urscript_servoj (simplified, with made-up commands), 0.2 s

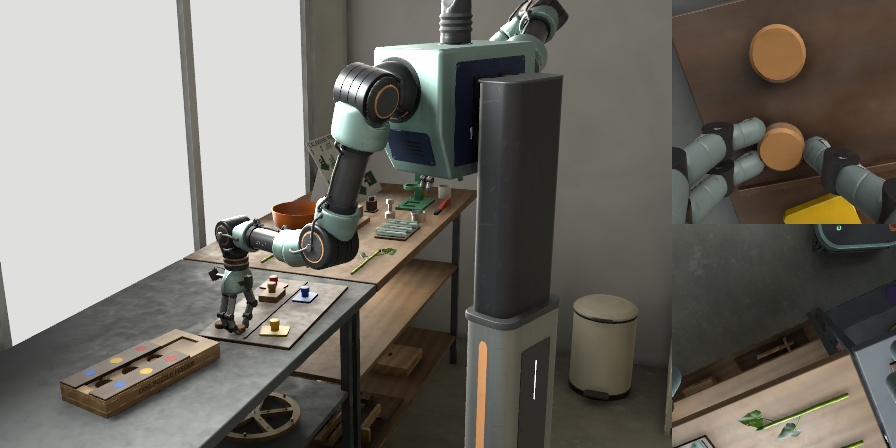R joints -28 119 129 -87 50 135, 366 -366 293, 0 0 -100, 0 100 0, 126, tips 0 -75 146, 12 74 147, -12 74 147. L joints 12 3 77 3 -88 101, 484 258 26, 0 0 -100, 20 -98 0, 23, tips 0 20 145, 12 -20 147, -12 -20 146. Torso joints 855. Base. Camera -936 1283 770, 70 -66 -27, -69 -72 -2
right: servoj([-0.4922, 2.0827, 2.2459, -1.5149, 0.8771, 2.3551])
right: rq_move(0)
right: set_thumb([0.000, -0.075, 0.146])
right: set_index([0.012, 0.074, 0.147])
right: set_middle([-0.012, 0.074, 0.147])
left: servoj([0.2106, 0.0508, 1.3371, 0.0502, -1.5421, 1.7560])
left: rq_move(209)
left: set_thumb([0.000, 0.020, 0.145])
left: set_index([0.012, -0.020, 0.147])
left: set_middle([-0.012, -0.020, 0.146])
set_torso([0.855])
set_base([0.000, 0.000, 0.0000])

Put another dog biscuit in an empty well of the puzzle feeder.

right: servoj([-0.4909, 2.0805, 2.2465, -1.5162, 0.8794, 2.3555])
left: servoj([0.2069, 0.0527, 1.3652, 0.0531, -1.5671, 1.7571])
left: rq_move(240)
left: set_thumb([0.000, 0.011, 0.143])
left: set_index([0.012, -0.013, 0.145])
left: set_middle([-0.012, -0.014, 0.145])
set_base([0.000, 0.000, -0.0004])
